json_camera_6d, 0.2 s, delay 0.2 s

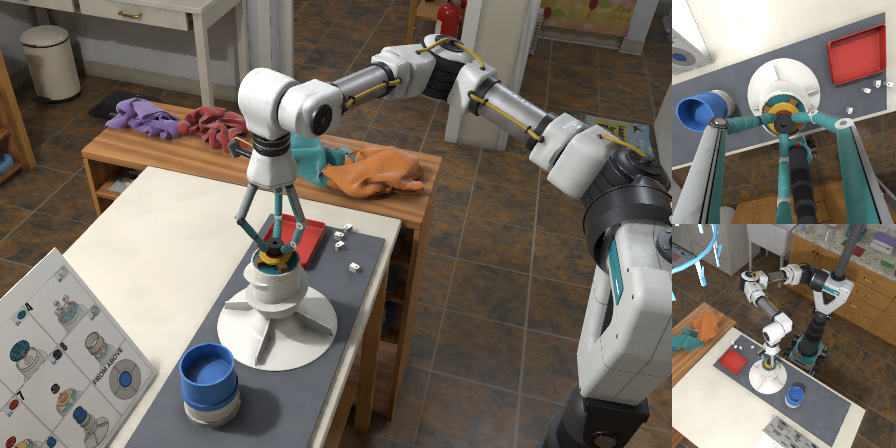R -109 35 1147, -3 78 63, 90 -26 36, 26, tips 0 -20 200, 17 10 200, -16 10 200. Base. Camera 979, 4 -77 -63
{"arm": {"position": [-0.109, 0.035, 1.147], "rotation": [-0.442, -0.578, 0.686, 0.896, -0.256, 0.362], "gripper": 0.026, "thumb": [0.000, -0.020, 0.200], "index": [0.017, 0.010, 0.200], "middle": [-0.016, 0.010, 0.200]}, "base": [0.000, 0.000, 0.000]}

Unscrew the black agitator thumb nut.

{"arm": {"position": [-0.110, 0.034, 1.147], "rotation": [0.167, -0.619, 0.767, 0.985, 0.130, -0.109], "gripper": 0.033, "thumb": [0.000, -0.024, 0.200], "index": [0.020, 0.012, 0.200], "middle": [-0.019, 0.010, 0.200]}, "base": [0.000, 0.000, 0.000]}
